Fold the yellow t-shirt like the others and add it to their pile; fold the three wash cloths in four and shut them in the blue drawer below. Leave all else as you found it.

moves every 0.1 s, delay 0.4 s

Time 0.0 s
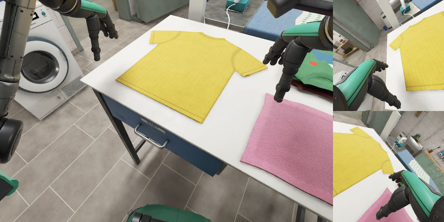C554 R556561318500600500521500598096t515488623i521606624m504606625r487607622l472604602e619540248 L454566360501600500479500402096t515512623i521394624m504394625r487393622l472396602e406573287 E512546

hold
E491499
E467498
E434495
E399493
E373491
E361491
E364491
E382492
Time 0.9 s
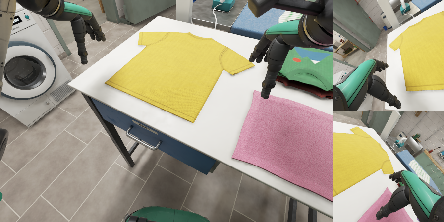C553 R547561323500600500511500599096t515488623i521606624m504606625r487607622l472604602e617540260 L441566354501600500489500401096t515512623i521394624m504394625r487393622l472396602e401573278 E506545

E413494
hold
hold
hold
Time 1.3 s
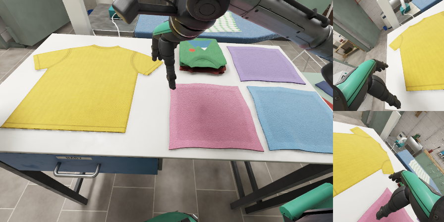C550 R486562333500600500453500588096t515488623i521606624m504606625r487607622l472604602e579541321 L381567299501600500548500412096t515512623i521394624m504394625r487393622l472396602e391574213 E472543

hold
hold
hold
hold
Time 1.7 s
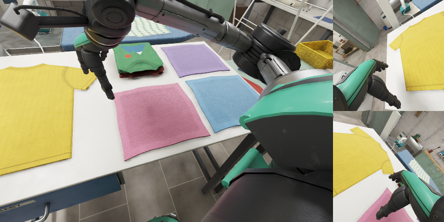C548 R463563327500600500434500575096t515488623i521606624m504606625r487607622l472604602e557542336 L368568270500600501566500425096t515512623i521394624m504394625r487393622l472396602e398575188 E458542

E505500
E526500
E558500
E592500
E616500
E624500
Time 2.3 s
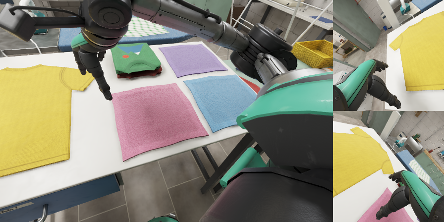C548 R463563327500600500434500575096t515488623i521606624m504606625r487607622l472604602e557542336 L368568270500600501566500425096t515512623i521394624m504394625r487393622l472396602e398575188 E458542

E612500
E583500
hold
hold
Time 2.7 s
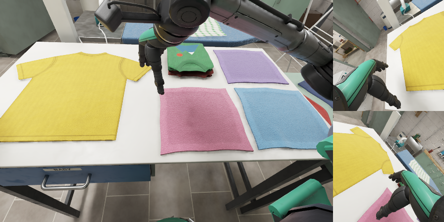C550 R507562333500600500471500596096t515488623i521606624m504606625r487607622l472604602e596541303 L397567321501600500529500404096t515512623i521394624m504394625r487393622l472396602e390574235 E483542

hold
hold
hold
hold
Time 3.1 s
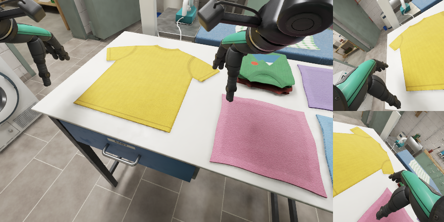C550 R535562327500600500498500600096t515488623i521606624m504606625r487607622l472604602e612541274 L426567345501600500502500400096t515512623i521394624m504394625r487393622l472396602e395574264 E499542

hold
B501502498
B504509493
B508521484
B513533475
B518543467
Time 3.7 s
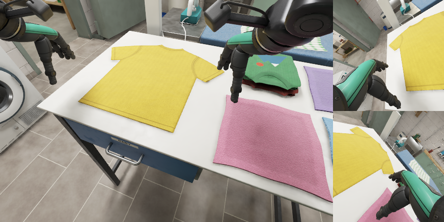C550 R536562327500600500500500600096t515488623i521606624m504606625r487607622l472604602e613541272 L427567346501600500501500400096t515512623i521394624m504394625r487393622l472396602e396574265 E500542

B522550460
B525556455
B527560452
B528562450
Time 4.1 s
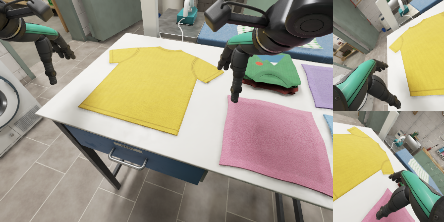C550 R536562327499600501500499600096t515488623i521606624m504606625r487607622l472604602e612541273 L427567346500600500501500400096t515512623i521394624m504394625r487393622l472396602e395574266 E500542

B528562451
B526559453
B523553458
B520545464
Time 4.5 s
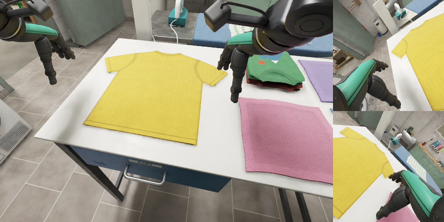C550 R536562327500600500500500600096t515488623i521606624m504606625r487607622l472604602e615541273 L427567346501600500501500400096t515512623i521394624m504394625r487393622l472396602e398574263 E500542

B516536471
L503498499 B511526479
B505514488
hold
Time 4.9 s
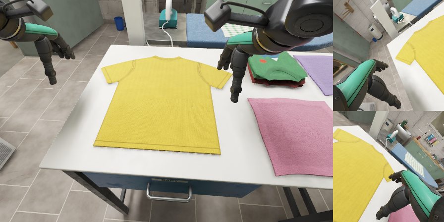C550 R536562327500600500500500600096t515488623i521606624m504606625r487607622l472604602e615541273 L427567346501600500501500400096t515512623i521394624m504394625r487393622l472396602e399574263 E500542

hold
R503499498
hold
hold
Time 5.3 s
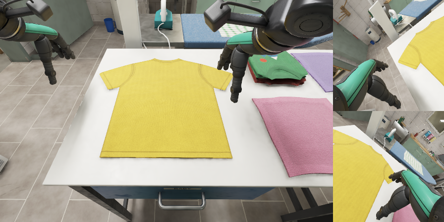C550 R537562327500600500500500600096t515488623i521606624m504606625r487607622l472604602e614541272 L427567346501600500501500400096t515512623i521394624m504394625r487393622l472396602e397574265 E500542

hold
hold
hold
hold
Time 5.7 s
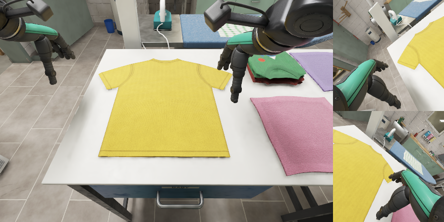C550 R536562327500600500500500600096t515488623i521606624m504606625r487607622l472604602e612541272 L427567346501600500501500400096t515512623i521394624m504394625r487393622l472396602e396574266 E500542

hold
R497500499500499500500t500502501i500498501m500498500r500498500l500499501 L500500501500501500500t500498501i500502501m500502500r500502500l500501501
R494501497500497500500t500506502i500497501r500496500l500497502 L501501501t500494502i500503501r500505500l500503502
R490501495500495500500t500501501i500498501m500498500r500498500l500499501 L502502502500503500500t500499500i500502500m500502500r500502500l500501501
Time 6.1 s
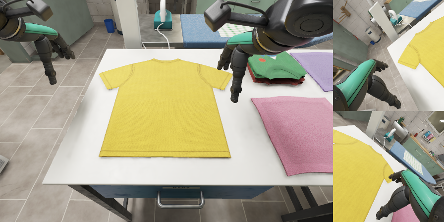C550 R536562327500600500500500600096t515488623i521606624m504606625r487607622l472604602e612541273 L427567346501600500501500400096t515512623i521394624m504394625r487393622l472396602e396574266 E500542

R485502494500493500500t500506502i500497501r500496500l500497502 L502503503500505500500t500494502i500503501r500504500l500503502
R480503492500491500500t500517503i500491502m500496501 L503503504500506500500t500483503i500508502m500504501r500503500
R476504490500489500500t500504500i500497500m500495500r500496500l500497502 L504504506500507500500t500495500i500506500m500505500r500505500l500503502
R472504489500487500500t500499499i500498499r500496500 L505505507500508500500
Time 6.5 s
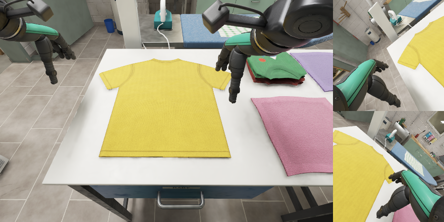C550 R535562326500600500497500600096t515491624i521603625m504605625r488604622l472602603e612541273 L427567347501600500500500400096t515509624i521397625m504395625r488397622l472398603e396574266 E500542

R469504488500485500500t500496498i500500499m500496500r500495500l501496502 L505506507500509500500i500500499m500504500r500505500l500504502
R467505487500484500500t500500499i500497500m500495500l500498501 L505506508500510500500i500501500m500505500r500503500l500502501
R465506486500483500500t500506501i500497501m500498500r500496500l500497501 L506507509500511500500t500500499i500504500m500505500r500504500l500503501
R464507486500482501500t501520501i500489501m500494500r500497500e483503514 L507507510500512500500t500496500m500504500
